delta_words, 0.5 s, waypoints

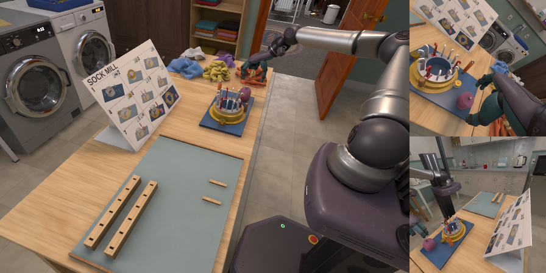R 258 477 945, 0 100 1, -94 -1 33, 70, tips 15 4 125, 24 89 125, 6 89 125, -10 40 66, -22 40 58. Base. Camera 624, 5 67 74, 100 -7 0

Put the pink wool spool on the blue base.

R right 72 up 63 near 58 tipaway 0 open 1t500500500m500500500r500500500l501500501 B500500500
